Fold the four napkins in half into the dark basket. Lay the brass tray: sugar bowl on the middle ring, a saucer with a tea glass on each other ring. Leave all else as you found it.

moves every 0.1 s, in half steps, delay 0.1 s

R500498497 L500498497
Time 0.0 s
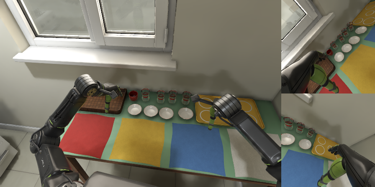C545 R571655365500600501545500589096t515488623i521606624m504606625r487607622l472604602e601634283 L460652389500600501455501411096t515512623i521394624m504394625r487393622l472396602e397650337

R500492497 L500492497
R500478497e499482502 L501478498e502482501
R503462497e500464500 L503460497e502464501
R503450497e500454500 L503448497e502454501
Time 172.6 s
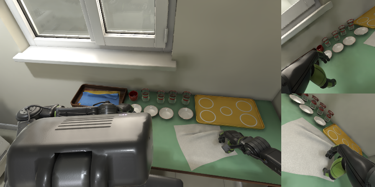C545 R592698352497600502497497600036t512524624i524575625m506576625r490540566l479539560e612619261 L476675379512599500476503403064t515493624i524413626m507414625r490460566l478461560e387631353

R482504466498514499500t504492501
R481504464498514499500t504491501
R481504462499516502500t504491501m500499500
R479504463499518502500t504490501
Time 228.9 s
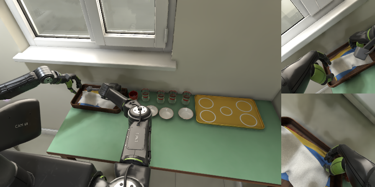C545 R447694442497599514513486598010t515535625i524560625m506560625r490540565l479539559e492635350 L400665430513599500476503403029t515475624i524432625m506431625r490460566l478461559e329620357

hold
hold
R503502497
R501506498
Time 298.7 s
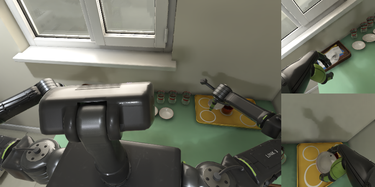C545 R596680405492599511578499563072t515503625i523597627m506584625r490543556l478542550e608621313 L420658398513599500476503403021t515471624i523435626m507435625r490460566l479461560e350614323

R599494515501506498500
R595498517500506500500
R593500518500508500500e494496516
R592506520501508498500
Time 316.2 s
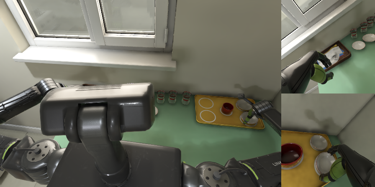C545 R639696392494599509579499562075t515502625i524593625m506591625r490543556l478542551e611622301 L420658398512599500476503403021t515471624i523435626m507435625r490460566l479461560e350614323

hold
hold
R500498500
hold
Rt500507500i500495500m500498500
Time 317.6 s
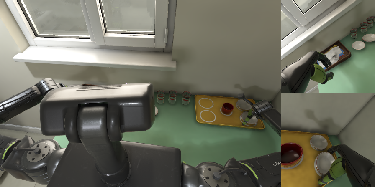C545 R639696392494599509579499562095t515492624i524601625m506602625r490541561l478540555e611622301 L420658398512599500476503403021t515471624i523435626m507435625r490460566l479461560e350614323

hold
hold
R498482499l500500501
R498468499
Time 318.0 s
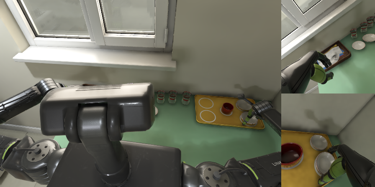C545 R639696392494599509579499562094t515492624i524602625m506602625r490540565l479539559e611622301 L420658398512599500476503403021t515471624i523435626m507435625r490460566l479461560e350614323

R497460497
R494462495
R480464493
R461468490
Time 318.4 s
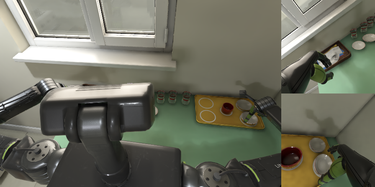C545 R638689392494599509579499562094t515492624i524602625m506602625r490540566l479539560e612620299 L420658398512599500476503403021t515471624i523435626m507435625r490460566l479461560e350614323

R438470488
R424474489
R419484493
R418494497500502500500
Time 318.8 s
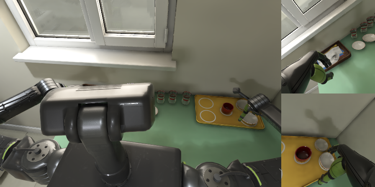C545 R626683390494599509579499562094t515492624i524602625m506602625r490540566l479539560e613618295 L420658398512599500476503403021t515471624i523435626m507435625r490460566l479461560e350614323

R416498501
R414498504499504502500
R411498507499506502500
R409500510500504500500e489500546
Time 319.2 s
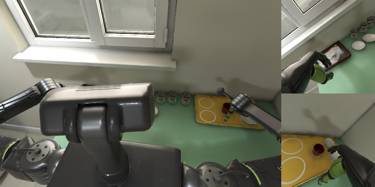C545 R608682390495599510580499560094t515492624i524602625m506602625r490540566l479539560e612619298 L420658398512599500476503403021t515471624i523435626m507435625r490460566l479461560e350614323

R404500512500504500500
R402498515500506500500
R400500516498506499500
R400500516500504500500
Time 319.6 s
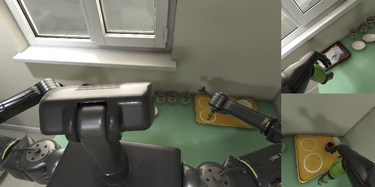C545 R587682393495599510582499557094t515492624i524602625m506602625r490540566l479539560e609620310 L420658398512599500476503403021t515471624i523435626m507435625r490460566l479461560e350614323

R399498518500504500500
R399498518500506500500
R400498516
R403500516500502500500
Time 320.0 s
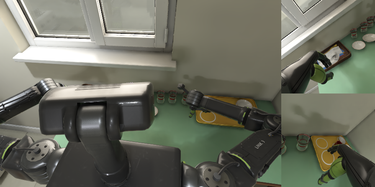C545 R565682397496599510585498553094t515492624i524602625m506602625r490540566l479539560e600623327 L420658398512599500476503403021t515471624i523435626m507435625r490460566l479461560e350614323

R403500516500502500500
R403500516e432506565
R405500517
R406502516
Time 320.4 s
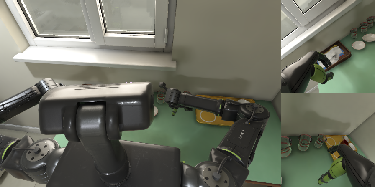C545 R543683401496599510585498552094t515492624i524602625m506602625r490540566l479539560e587625341 L420658398513599500476503403021t515471624i523435626m507435625r490460566l479461560e350614323

R413504514
R419502517e428496543
R427504516e433486537
R434504514e437492530
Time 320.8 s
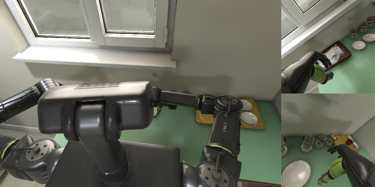C545 R524684405496599509585499552094t515492624i524602625m506602625r490540566l479539560e571626352 L420658398513599500476503403021t515471624i523435626m507435625r490460566l479461560e350613323

R444504515
R453504514
R463508512
R469510510
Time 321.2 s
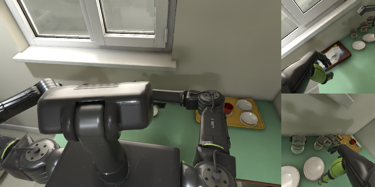C545 R511686409496600509585499552094t515492624i524602625m506602625r490540566l479539560e558625358 L420658398513599500476503403021t515471624i523435626m507435625r490460566l479461560e350614323

R478516507
R485522505
R493516502
hold
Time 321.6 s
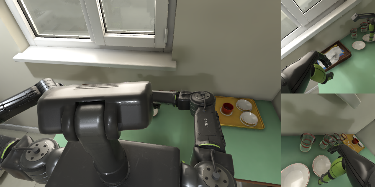C545 R505689411496599509585499552094t515492624i524602625m506602625r490540566l479539560e552628359 L420658398513599500476503403021t515471624i523435626m507435625r490460566l479461560e350614323

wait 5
R503498497
hold
hold
hold
R501504498
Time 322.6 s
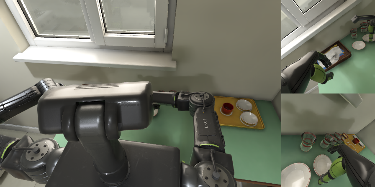C545 R505690411496599509585499552094t515492624i524602625m506602625r490540566l479539560e552628359 L420658398513599500476503403021t515471624i523435626m507435625r490460566l479461560e350614323

R501514498
R500520497
R500522497
R500520497
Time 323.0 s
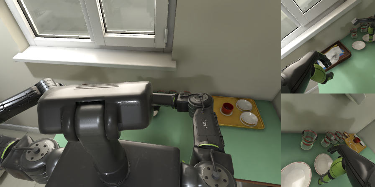C545 R505694411496599509585499552094t515492624i524602625m506602625r490540566l479539560e551629359 L420658398513599500476503403021t515471624i523435626m507435625r490460566l479461560e350614323

R500516497
R501508498
hold
hold
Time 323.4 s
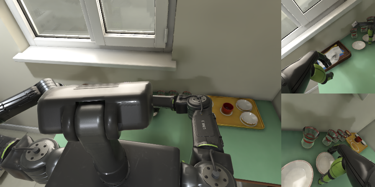C545 R505697411496599509585499552094t515492624i524602625m506602625r490540566l479539560e550631358 L420658398513599500476503403021t515471624i523435626m507435625r490460566l479461560e350614323

Rt500504500i500494500m501494500
hold
Rt500504500i500494500m500495500
Rt500504500i500494500m500495500
Rt500504500i500494500m500495500
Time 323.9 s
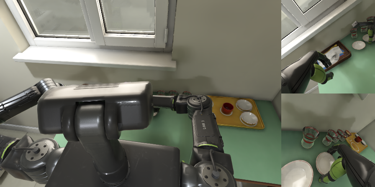C545 R505697411496599509585499552083t515497625i524595625m506596625r490540566l479539560e550631358 L420658398513599500476503403021t515471624i523435626m507435625r490460566l479461560e350614323

Rt500504500i500494500m500495500
Rt500499500i500500501m500495500
Rt500503500i500497500m500499500
Rt500510501i499495500m500497500r500500499l500501499
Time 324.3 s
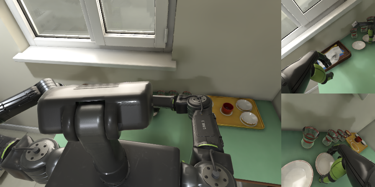C545 R505697411496599509585499552080t515497624i524592626m506591625r490540566l479539560e550631358 L420658398513599500476503403021t515471624i523435626m507435625r490460566l479461560e350614323

Rt501517501i499492500m500495500r500500497l501500497
Rt501517502i499492501m500494500
Rt501517501i500490501m500493500r500500497l501501497
Rr500500497l501500497
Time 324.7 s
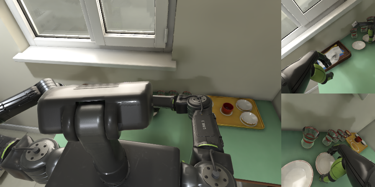C545 R505697411496599509585499552076t515500625i524592625m506590625r490540563l479539557e550631358 L420658398513599500476503403021t515471624i523435626m507435625r490460566l479461560e350614323

Ri499489500l500500498
Rr500500497l500500498
R500496497
R503488497r500501497l500501498
R503480497
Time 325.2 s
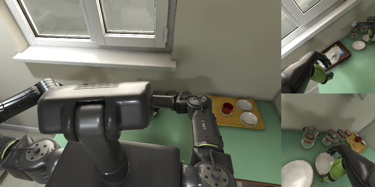C545 R505697411496599509585499552075t515500625i524591625m506589625r490540559l479539554e550631358 L420658398513599500476503403021t515471624i523435626m507435625r490460566l479461560e350614323

R503476497
R503476497r499501498l500501499
R503484497
hold
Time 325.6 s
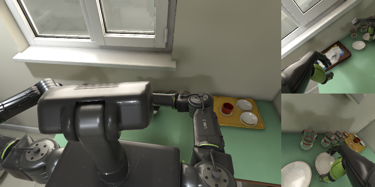C545 R505693411496599509585499552075t515500625i524591625m506589625r490541557l479540552e551629359 L420658398513599500476503403021t515471624i523435626m507435625r490460566l479461560e350614323

Rr500502499l500501499
hold
R504496498
R514492493
R526488488
R540486485
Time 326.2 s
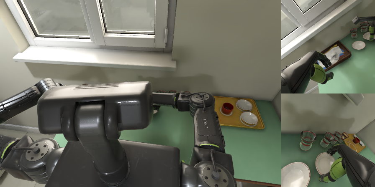C545 R506692410496599509585499552075t515500625i524591625m506589625r490543556l478542551e553628358 L420658398513599500476503403021t515471624i523435626m507435625r490460566l479461560e350614323

R547484483
R556482482
R563482480
R571484480
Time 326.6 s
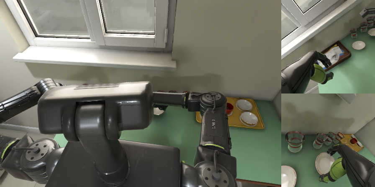C545 R516689407495599510585499552075t515500625i524591625m506589625r490543556l478542551e563626356 L420658398513599500476503403021t515471624i523435626m507435625r490460566l479461560e350614323

R577486479e566494467
R584490478500502500500
R592494477
R598494479500502500500
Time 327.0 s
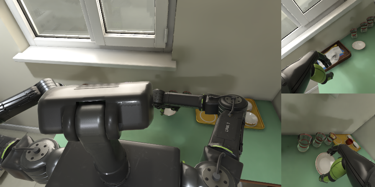C545 R532686403496599510586499552075t515500625i524591625m506589625r490543556l478542551e578624349 L420658398513599500476503403021t515471624i523435626m507435625r490460566l479461560e350614323

R602496481
R601496485500502500500
R599496491500504500500
R591496500
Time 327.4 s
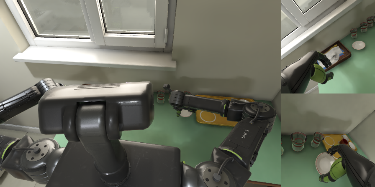C545 R554685399496599510586499551075t515500625i524591625m506589625r490543556l478542551e593621336 L420658398513599500476503403021t515471624i523435626m507435625r490460566l479461560e350614323

R584498510500502500500
R580498525500504500500
R575498539
R568498549500504500500
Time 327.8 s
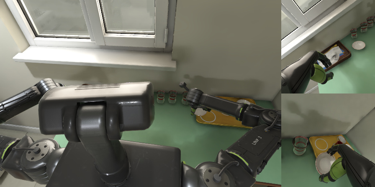C545 R573685402496599510587499548075t515500625i524591625m506589625r490543556l478542551e600620327 L420658398513599500476503403021t515471624i523435626m507435625r490460566l479461560e350614323

R559500557501504498500
R545502561
R531504562501502498500
R521508555
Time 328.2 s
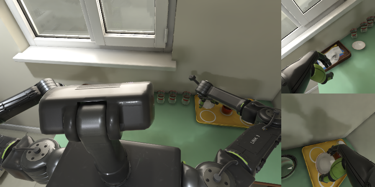C545 R586686414496599510589499546075t515500625i524591625m506589625r490543556l478542551e598620330 L420658398512599500476503403021t515471624i523435626m507435625r490460566l479461560e350614323

R514512544
R510518528
R509520514
R507514504
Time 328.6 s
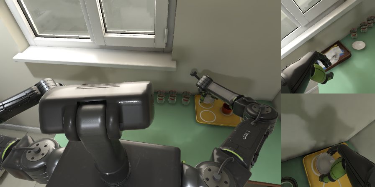C545 R589689424496599509589499546075t515500625i524591625m506589625r490543556l478542551e592622337 L420658398513599500476503403021t515471624i523435626m507435625r490460566l479461560e350614323

hold
hold
hold
hold
R498502499
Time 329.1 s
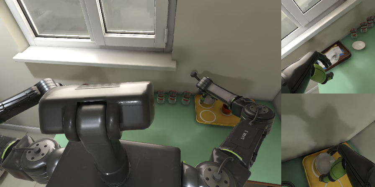C545 R590691425497599510589499546075t515500625i524591625m506589625r490543556l478542551e591624337 L420658398513599500476503403021t515471624i523435626m507435625r490460566l479461560e350613323

R498508499
R498512499
R498514499
R498514499
